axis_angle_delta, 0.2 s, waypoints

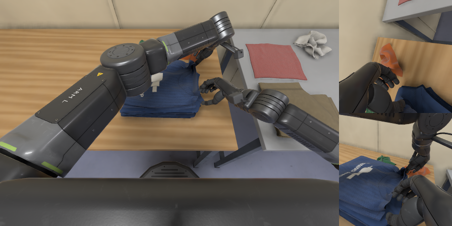R 389 -132 911, 11 56 -82, 97 10 20, 34, tips 15 22 124, 21 71 125, 4 72 125, -13 72 122, -28 74 109. L 586 -131 905, 3 40 -92, -88 44 16, 35, tips 15 -22 124, 21 -72 125, 4 -72 125, -13 -73 122, -28 -75 110. Base. Head 0 60. Camera 74 -3 1373, 47 0 -89, 0 -100 0

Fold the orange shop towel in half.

right position: -0.2 -1.7 0.9; rotation: -1.00 0.00 0.00 6.5; gripper: 4.3; thumb: 0.0 -0.5 0.0; index: 0.0 0.4 0.0; middle: 0.0 0.4 0.0; ring: 0.0 0.4 0.0; little: 0.0 0.5 0.0
left position: 0.2 -0.7 0.9; rotation: -1.00 0.00 -0.02 6.4; gripper: 4.3; thumb: 0.0 0.5 0.0; index: 0.0 -0.3 0.0; middle: 0.0 -0.3 0.0; ring: 0.0 -0.3 0.0; little: 0.0 -0.3 0.0
base: 0.0 0.0 0.0
